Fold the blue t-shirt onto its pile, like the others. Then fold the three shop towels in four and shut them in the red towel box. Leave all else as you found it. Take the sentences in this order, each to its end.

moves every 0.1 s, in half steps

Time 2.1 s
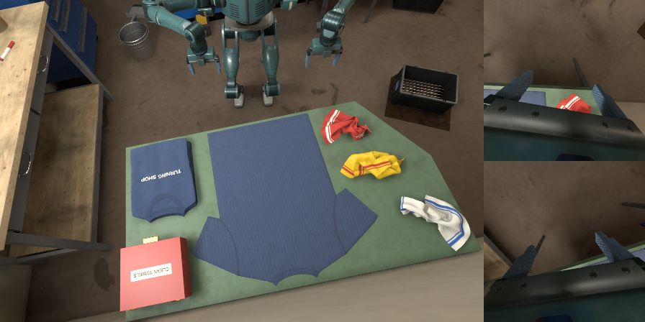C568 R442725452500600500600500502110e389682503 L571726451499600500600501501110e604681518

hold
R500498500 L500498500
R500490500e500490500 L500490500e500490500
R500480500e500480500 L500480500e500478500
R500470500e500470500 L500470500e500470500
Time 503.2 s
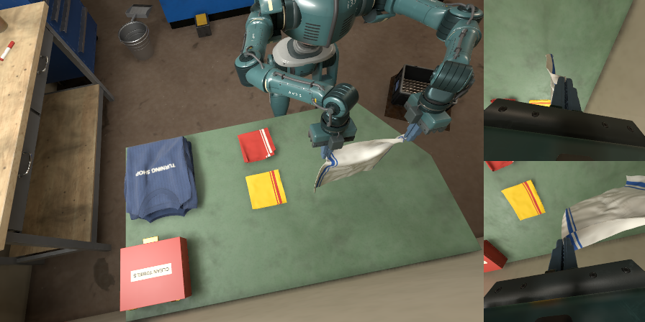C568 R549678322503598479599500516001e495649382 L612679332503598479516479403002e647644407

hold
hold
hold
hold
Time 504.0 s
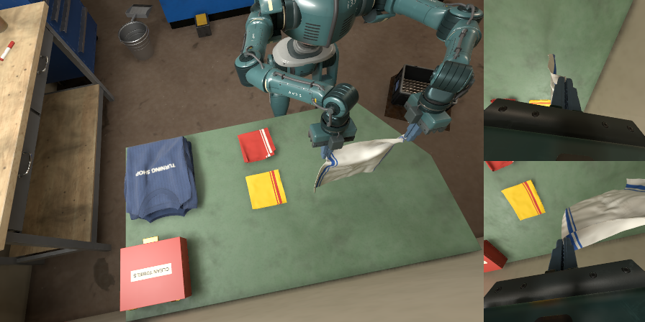C568 R549678322503598479599500516001e495649382 L612679332503598479516479403002e647644407

hold
hold
hold
hold
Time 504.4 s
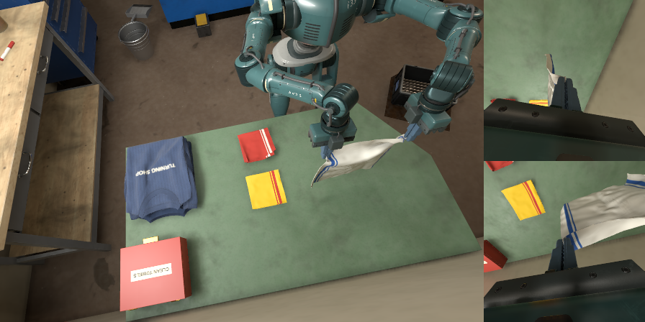C568 R549678322503598479599500516001e495649382 L612679332503598479516479403002e647644407

hold
hold
hold
hold
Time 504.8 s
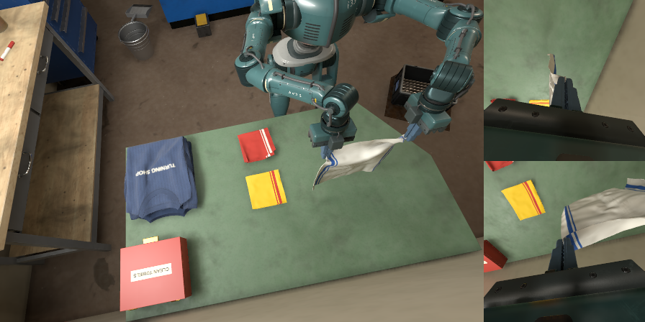C568 R549678322503598479599500516001e495649382 L612679332503598479516479403002e647644407

hold
hold
hold
hold
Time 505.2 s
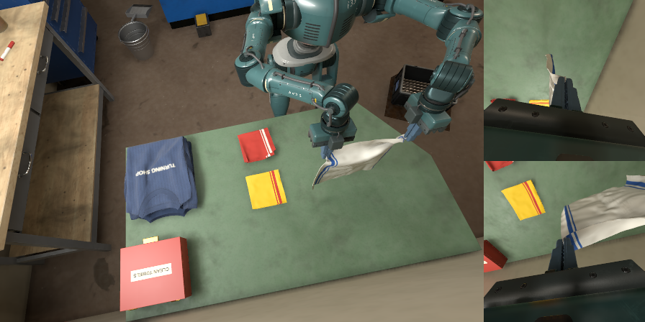C568 R549678322503598479599500516001e495649382 L612679332503598479516479403002e647644407

hold
hold
hold
hold
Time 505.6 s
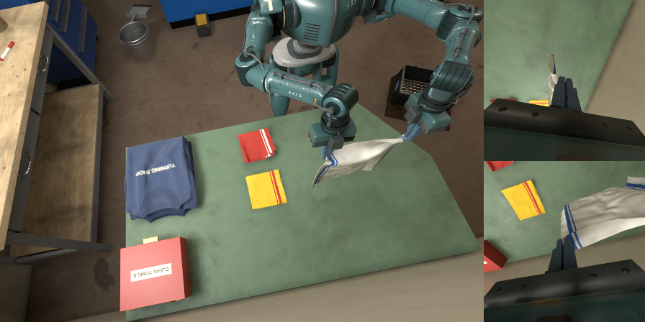C568 R549678322503598479599500516001e495649382 L612679332503598479516479403002e647644407

hold
hold
hold
hold
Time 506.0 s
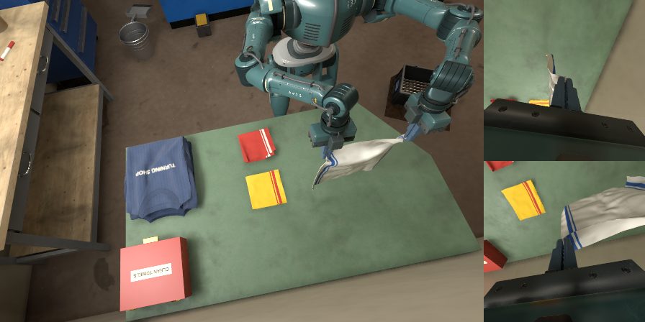C568 R549678322503598479599500516001e495649382 L612679332503598479516479403002e647644407

hold
hold
hold
hold
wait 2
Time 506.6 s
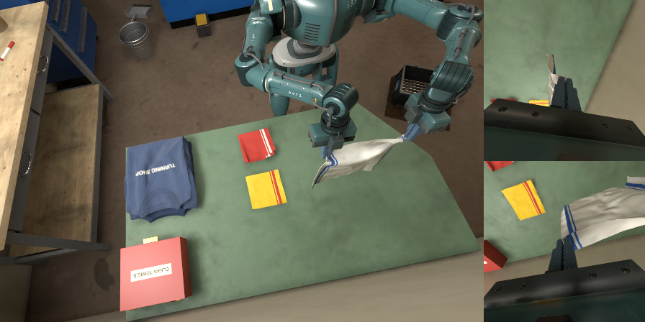C568 R549678322503598479599500516001e495649382 L612679332503598479516479403002e647644407

R502508482498500500500 L506508482498500500500
R503520462496500498500 L509518464494500500500
R503534454492500498500 L511532454492500498500
R501544458488500498500 L511544458490500498500
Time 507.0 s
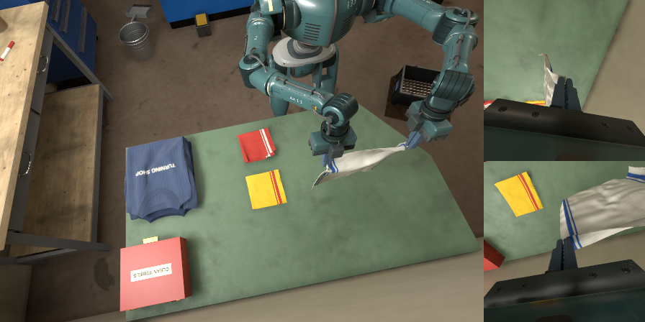C568 R549682316504597476599500516001e498651381 L614683326504597476516476404002e644646405

R500552488 L504552488e516522500
R496556522500500500500 L498556522500500500500e536520509
R493556544504500502500 L493558546504500500500
R489558554506500502500e452522507 L491560556
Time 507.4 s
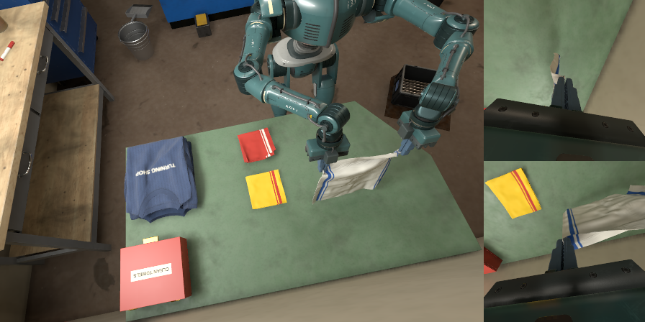C568 R549693317504596474599500516001e492658381 L614693327504597474516474405002e650651406

R489558556506500500500 L493558556504500500500
R491552554 L493554554506500502500
R491552554504498500500 L491552554
R491550554504498500500 L491552556504502500500
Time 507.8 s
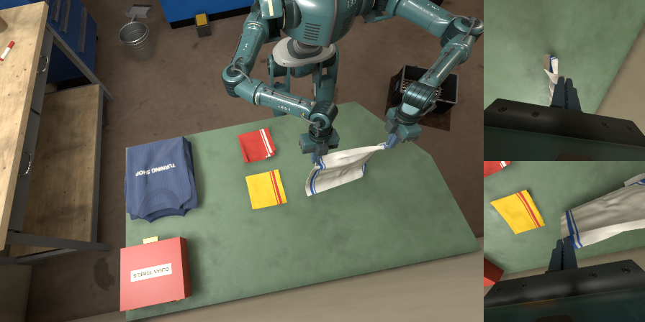C568 R547705329504597477599500516001e482663384 L612706339504597477516477404002e659657410

R491550556504500500500 L491550556504502500500
R491548556504500502500 L491550556504500502500
R491548556504500502500 L491548558504500502500e524518515
R491548558504500500500 L491548558504500500500e522514516
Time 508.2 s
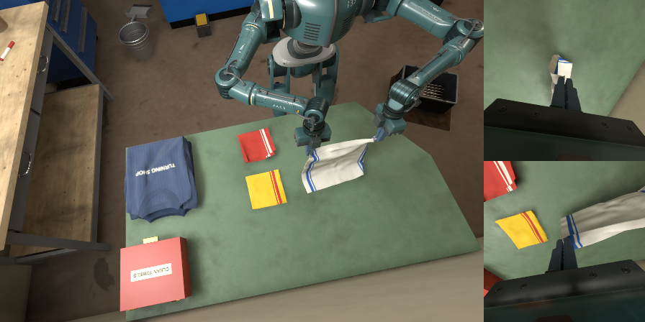C568 R545718343503598480599500516001e475668386 L610719354503598480516480403002e665661413

R489550558504500500500 L489548556504500500500e516516512
R489550556504500500500 L489550556504500500500e514522510
R491550556504500500500 L491550556504500500500e514520510
R491550556504500502500e480516512 L491552556504500502500
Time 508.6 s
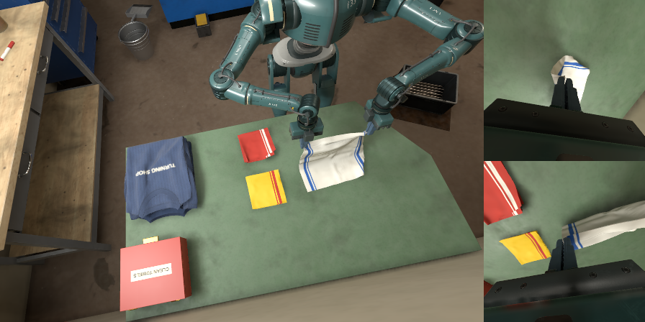C568 R542729356503598482599499516001e469674390 L608729366503598483516482403002e669665416

R491550556506498502500e486512510 L491552554504500502500
R491550554 L491550554504500502500
R491554554504500500500 L491552556506502500500
R491552554504500500500 L491550554506502500500
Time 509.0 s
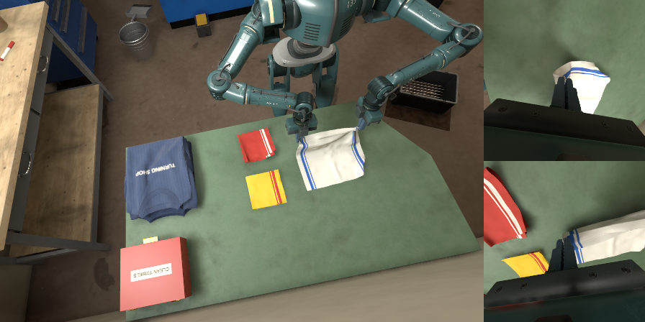C568 R540740368503599486599500516001e466678392 L606741379502599486516486402002e671671418

R491550556504500500500 L491550554
R489550556504500502500 L491550556504500502500
R489548556506500502500 L491548558506500502500
R491548558 L489546558
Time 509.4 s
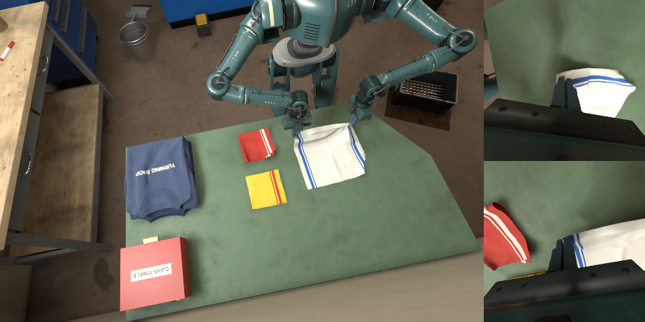C568 R538751381502599489599500516001e464684395 L604752391501599489516489402002e671677420

R491546562506500500500 L489546560506500500500
R489542562508498502500e494518510 L489542560508500502500
R491532548506498502500e498512506 L491532548508500502500
R495522532504500500500 L495520532
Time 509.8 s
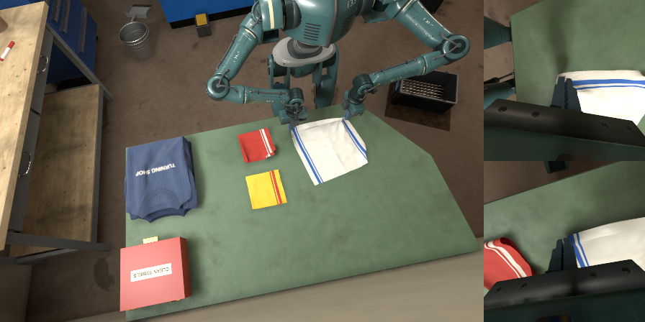C568 R536760393501600494599500517001e462688398 L601761404501600494516494402002e671684421

R496510516504500500500 L498510516
R498502506 L500504506
hold
L500500500
hold
